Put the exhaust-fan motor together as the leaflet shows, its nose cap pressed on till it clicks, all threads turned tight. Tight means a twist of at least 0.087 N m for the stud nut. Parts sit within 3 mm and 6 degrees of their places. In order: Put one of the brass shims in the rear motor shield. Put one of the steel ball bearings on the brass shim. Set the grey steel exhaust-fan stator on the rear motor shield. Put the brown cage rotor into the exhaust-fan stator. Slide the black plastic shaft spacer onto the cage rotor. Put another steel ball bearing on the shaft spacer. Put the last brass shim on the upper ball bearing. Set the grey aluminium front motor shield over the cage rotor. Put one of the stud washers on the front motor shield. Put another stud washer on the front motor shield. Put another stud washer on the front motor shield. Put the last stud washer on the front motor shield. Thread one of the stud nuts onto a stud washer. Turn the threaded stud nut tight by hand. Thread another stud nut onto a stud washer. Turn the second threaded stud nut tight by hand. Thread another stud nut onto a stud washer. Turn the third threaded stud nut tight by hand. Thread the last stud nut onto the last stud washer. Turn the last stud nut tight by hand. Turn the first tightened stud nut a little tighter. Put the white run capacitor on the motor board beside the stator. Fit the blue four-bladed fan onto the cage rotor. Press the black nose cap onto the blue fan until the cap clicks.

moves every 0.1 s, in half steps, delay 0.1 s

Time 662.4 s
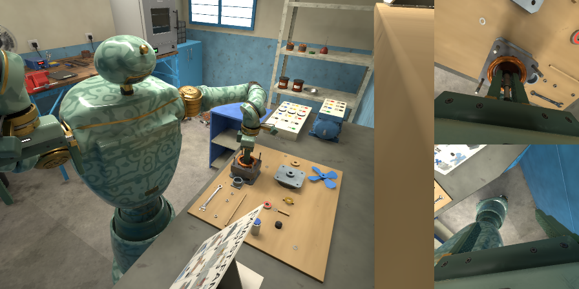C534 R420582332500600500427501432110e357559314 L535638428500600500473500404029e545594498

hold
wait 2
L500464500
L500426500
L500408500
L500408497500500500513
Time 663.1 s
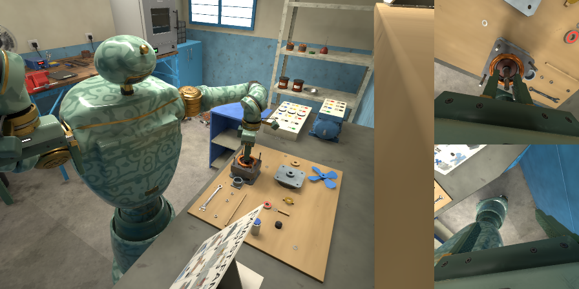C534 R420582332500600500427500432110e357559314 L535627427500600500473500404029e546590496

L508436478
L516474456
L523510436
L526536423
L526552420
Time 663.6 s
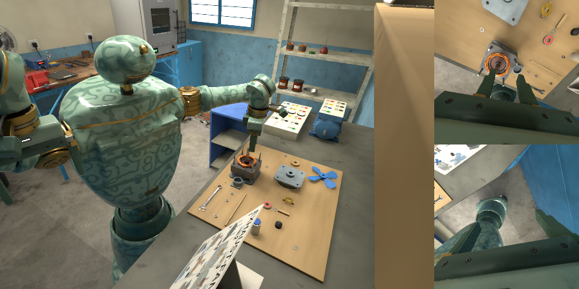C534 R420582332500600500427500432110e357559314 L539619416500600500473500404042e552589481

L526558423
L525564426
L524566427
L524568427
L525566432
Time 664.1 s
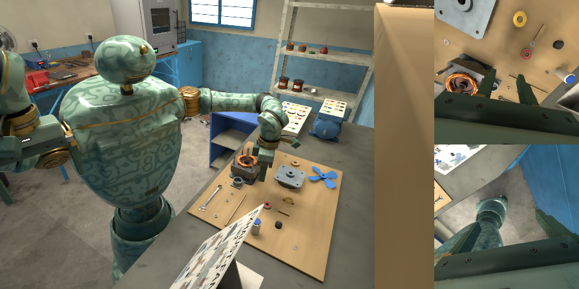C534 R420582332500600500427500432110e357559314 L546635395500600500473500404042e554597463

L518562449
L511550468499500498500
L504528486
hold
hold
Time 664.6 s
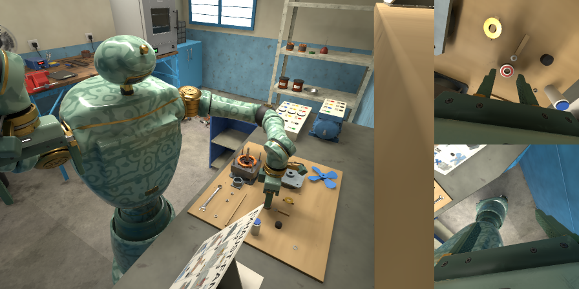C534 R420582332500600500427500432110e357559314 L550648385500600501473500404042e553603456

hold
L500510500
L499520498
L499520498
L498514501
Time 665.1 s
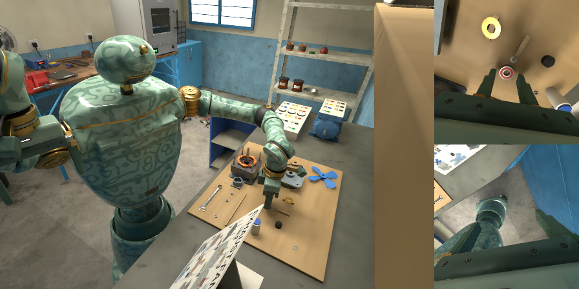C534 R420582332500600500427501432110e357559314 L549651385500600500473500404042e553605456

L498508501
L500506500
hold
L498502501
L498500501500500500484
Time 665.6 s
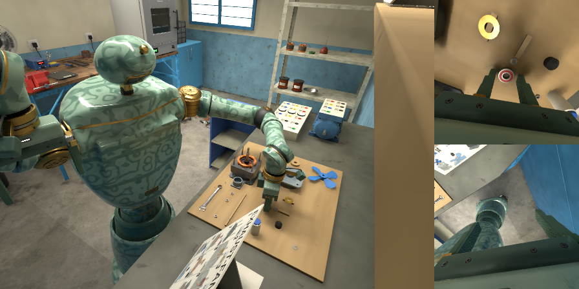C534 R420582332500600500427501432110e357559314 L549653385500600500473500404042e552606457

hold
hold
hold
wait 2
L499464506
L496432514
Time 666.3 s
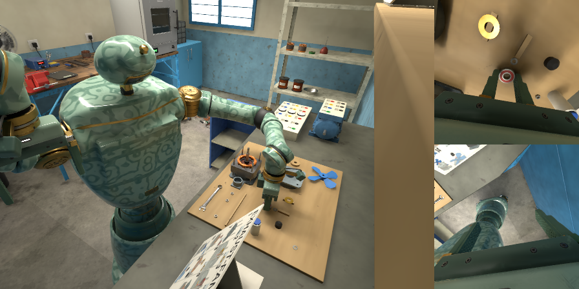C534 R420582332500600500427501432110e357560314 L549648386500600500473500404031e553604457

L486422537
L476426560
L472426574
L470426578
L468430579
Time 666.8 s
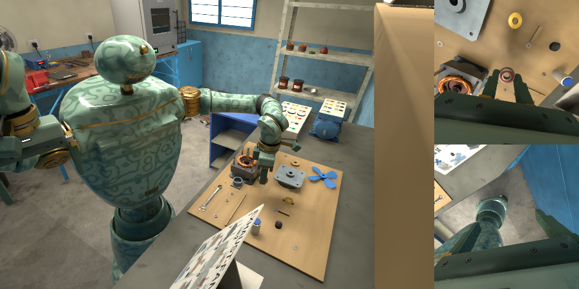C534 R420582332500600500427501432110e357559314 L543630401501600499473500404031e553594470

L470434581
L468440585
L466448586
L470464578501498502500
L476478563
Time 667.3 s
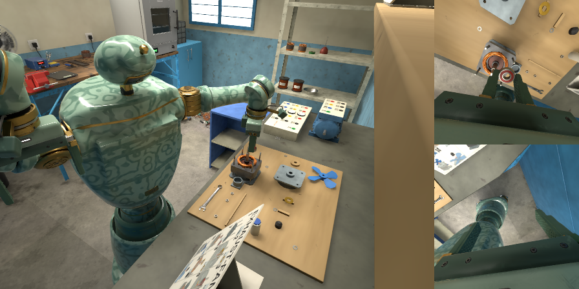C534 R419582332500600500427501432110e357559314 L535615423501600499474499404031e549587489

L486490537
hold
hold
hold
L503506500
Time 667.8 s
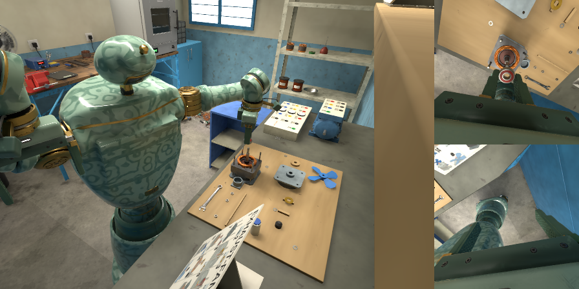C534 R420582332500600500427501432110e357559314 L533614428500600500474500403031e547587493

L507512499
L507520499
L504526499
L503532500
L500534500
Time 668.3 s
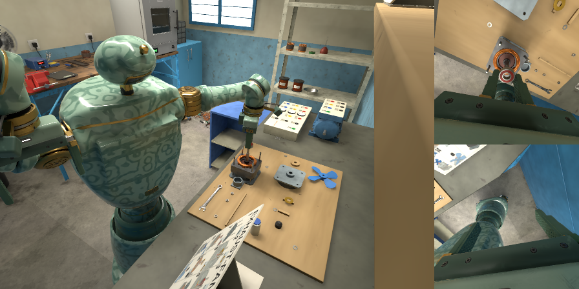C534 R420582332500600500427501432110e357559314 L535622427500600500474500403031e547589494

L498532501
L498528501
L498520501
L500514500
L500522500
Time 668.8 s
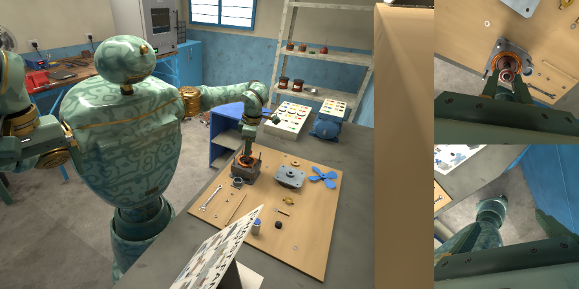C534 R420582332500600500427501432110e357559314 L535628427500600500474500403031e546591496

L498532501
L498530501
L498524501
L498516501
L500508500500500500510
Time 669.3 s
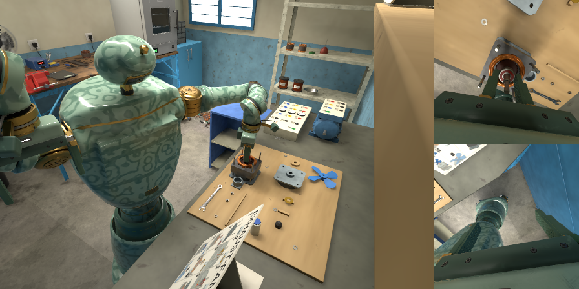C534 R420582332500600500427501432110e357559314 L535635427500600500474500403031e545593497

L500502500
hold
hold
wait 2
L500464500
L505428496
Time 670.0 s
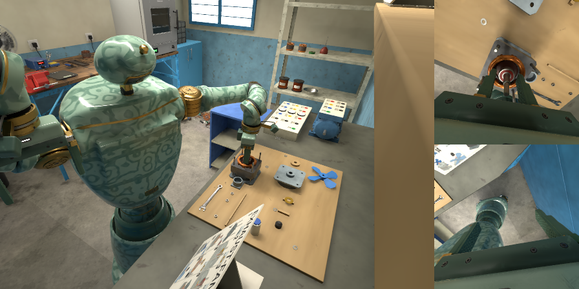C534 R420582332500600500427500432110e357560314 L535632427500600500474500403041e546593497

L516420485
L526434472
L541478455
L553520442
L560546437
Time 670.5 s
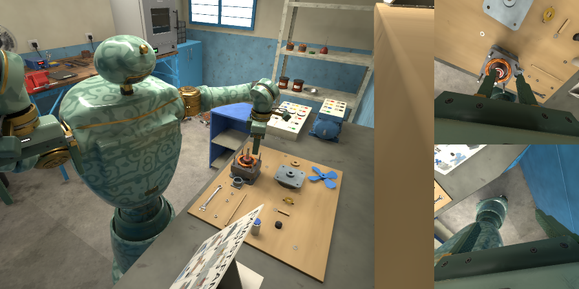C534 R419582332500600500427500432110e357559314 L544622418500600500474500403041e550590486

L563556434
L564558433
L564558433
L564558433
L562558437
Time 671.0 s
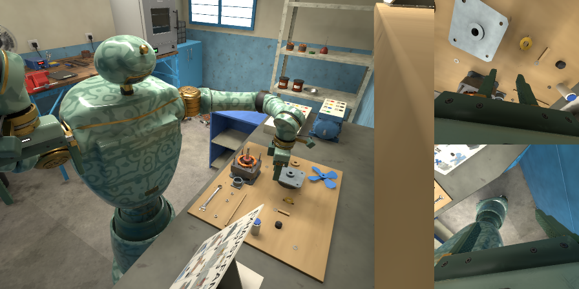C534 R420582332500600500427500432110e357559314 L561637399499600501474500403041e553596469

L552550446
L538540462
L519524479
L506508495
hold
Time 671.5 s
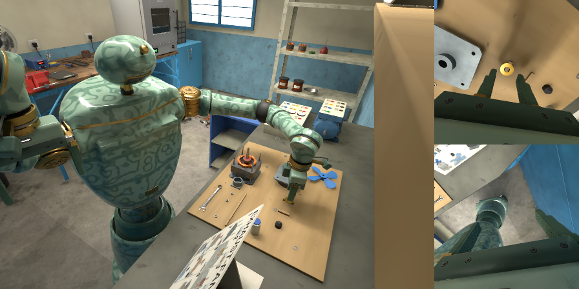C534 R420582332500600500427500432110e357559314 L570646391499600500474500403041e553599460

L500500500
L500504500
L500514500
L500526500
L499526498
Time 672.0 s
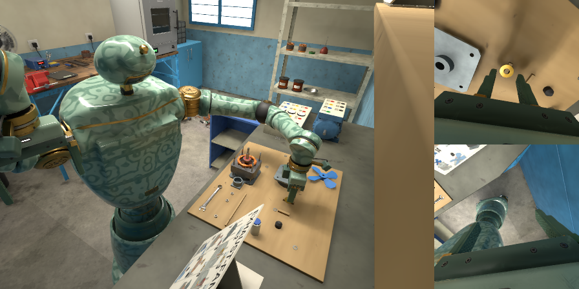C534 R420582332500600500427501432110e357559314 L570650390500600500474500403041e553601460

L498520501500502500500
L500512500
L500508500
L498504501
L498502501
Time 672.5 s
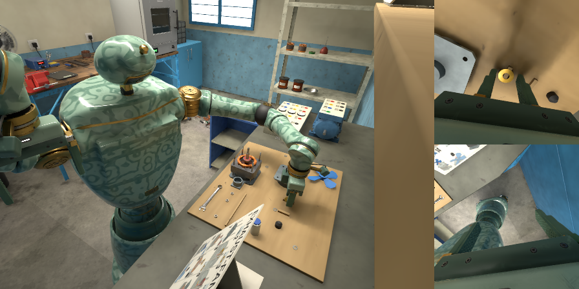C534 R420582332500600500427501432110e357559314 L570653390500600500473500404041e553603460

hold
hold
L500500500500500500485
hold
hold
L498498501
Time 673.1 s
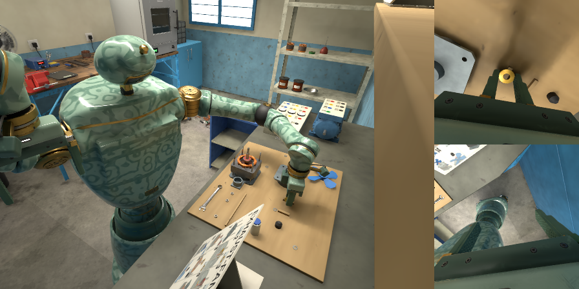C534 R420582332500600500427501432110e357559314 L570653390500600500473500404030e553603460

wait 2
L498468504
L493440508
L476434524
L457442542
L448446554
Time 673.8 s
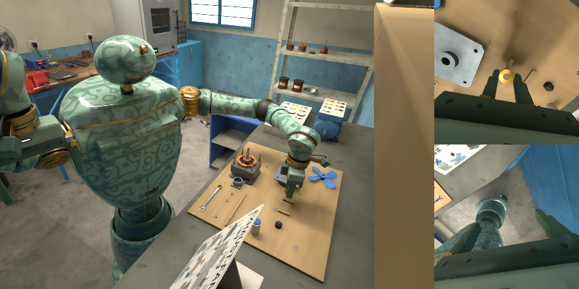C534 R419582332500600500427501432110e357559314 L566641394500600500473500404030e554597466

L442448559
L438448560
L438448560
L439446562
L439448562
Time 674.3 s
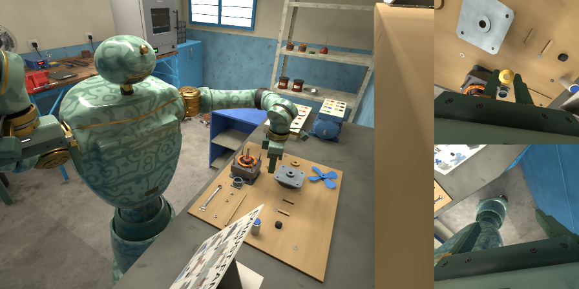C534 R420582332500600500427501432110e357559314 L550627410501600500473500404030e551591481

L439450562
L441454560
L447470553
L455486543
L474496526
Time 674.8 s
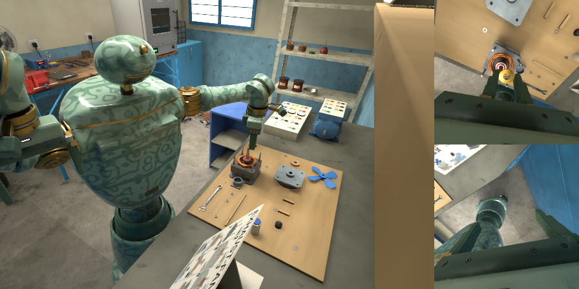C534 R419582332500600500427501432110e357559314 L535616426501600500473500404030e548588492

L492498509
hold
hold
L504506499
L509512498
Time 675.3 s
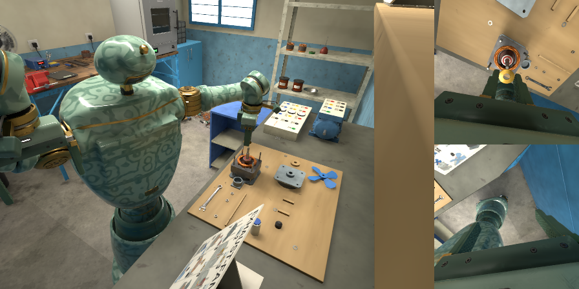C534 R420582332500600500427501432110e357559314 L533616428500600500473500404030e547588493

L509518498
L506524498
L503532500
L498536501
L498534501
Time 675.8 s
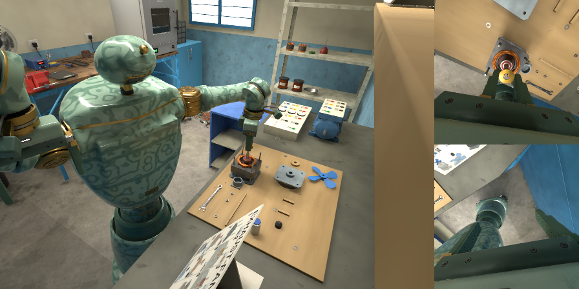C534 R420582332500600500427501432110e357559314 L535623427500600500473500404030e547590495

L498528501
L500518500
L500514500
L500516500
L498520501
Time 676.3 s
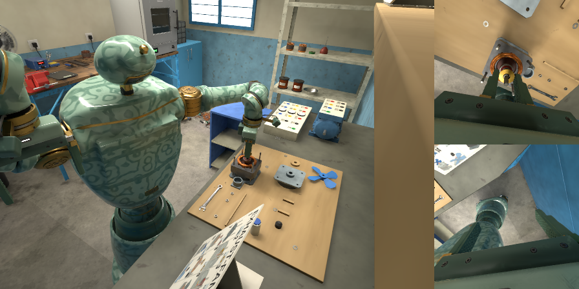C534 R420582332500600500427501432110e357559314 L535630427500600500473500404030e546592496

L498518501
L498514501
L500510500
L500506500500498500510
hold
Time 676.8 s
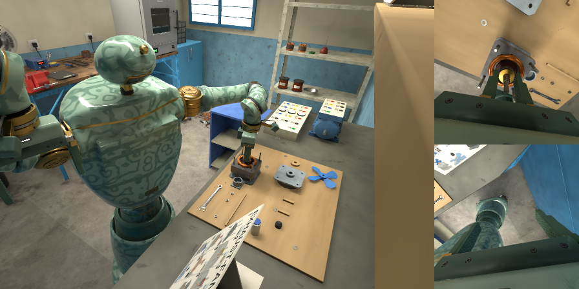C534 R420582332500600500427501432110e357559314 L535634427500600500473500404030e546593497

hold
hold
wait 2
L503470500499502498500
L512444498
L539452492500508500500
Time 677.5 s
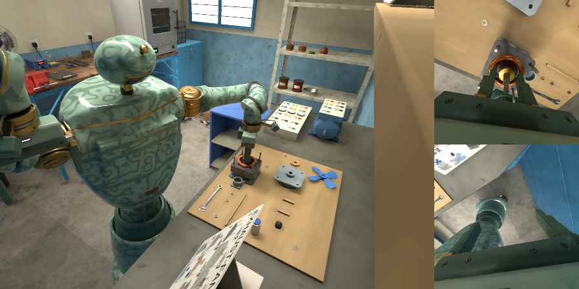C534 R420582332500600500427500432110e357559314 L536630427501600500473500404040e546592496

L570476485501512502504
L586498482501514502500
L589514483500516500500
L590528482500516497500
L592536480500516497500
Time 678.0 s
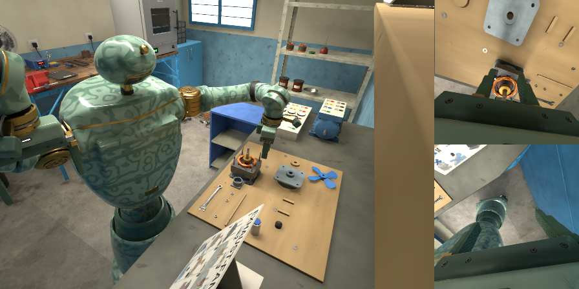C534 R420582332500600500427501432110e357559314 L556627423499600500462500408044e548592491

L590542482500516497500
L586542482499516498500
L561544487499512498500
L533544494500506497500
L514528499
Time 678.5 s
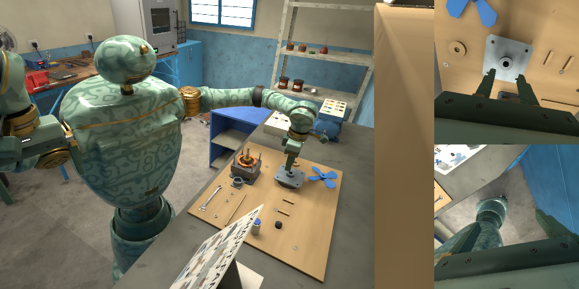C534 R420582332500600500427501432110e357559314 L576639418499600500450500413044e551595484

hold
L500500500
hold
L500502500
L498512501
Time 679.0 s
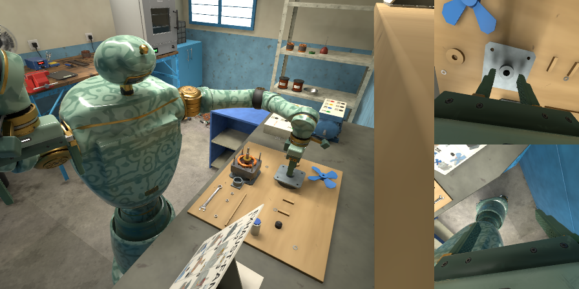C534 R420582332500600500427501432110e357559314 L577641418500600500450500414044e550595484

L498522501
L500520500
L500514500
L498510501
L498506501
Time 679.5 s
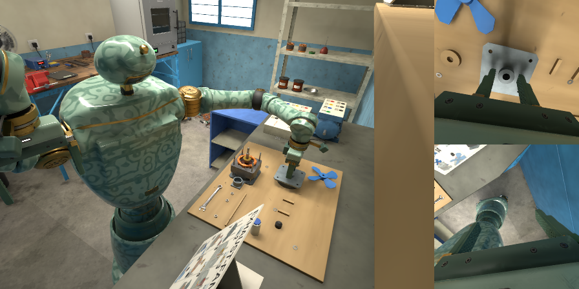C534 R420582332500600500427501432110e357559314 L577646418500600500450500414044e550597484

L500502500
hold
hold
L498500501500502500460
L498500501500502500460
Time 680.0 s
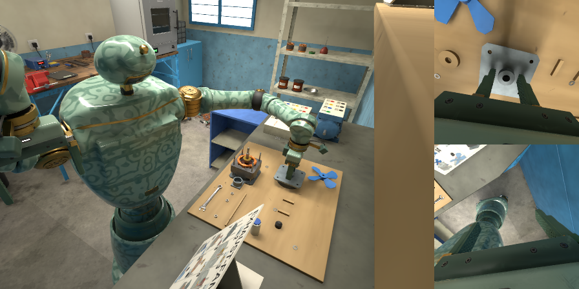C534 R420582332500600500427501432110e357559314 L577646418500600500449500414032e550597484

L500498500500500500468
L500498500
hold
hold
L490468503
L481438505
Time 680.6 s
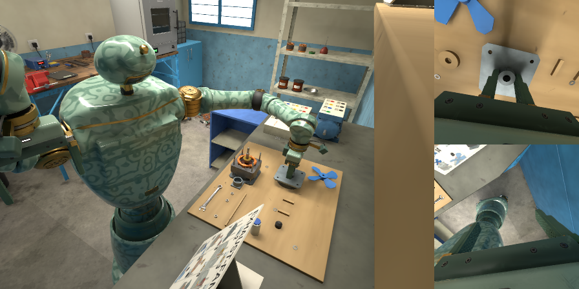C534 R420582332500600500427500432110e357560314 L577644418500600500449500414032e550597485

L463422509
L448418511
L440414515
L440418515
L438422516
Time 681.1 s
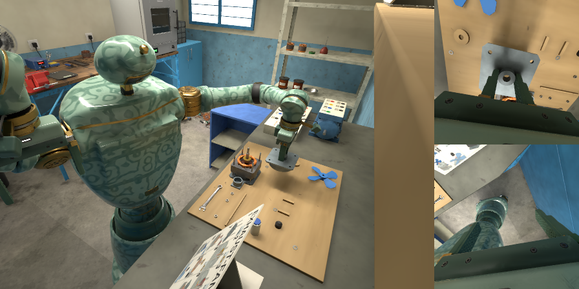C534 R420582332500600500427500432110e357559314 L563623421501600500449500414032e549589489

L434428517
L427438518
L421450517
L414464520
L412478522
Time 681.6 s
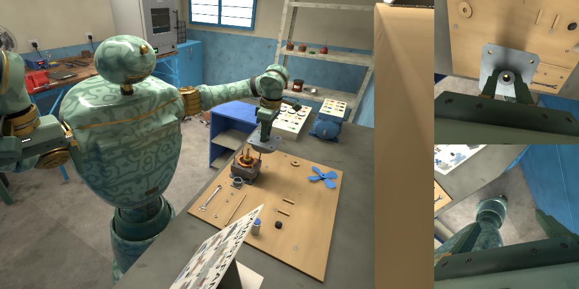C534 R420582332500600500427500432110e357559314 L541608427501600500449501414032e548584491

L430498518500500503500
L452514513
L475512507
hold
L497498500
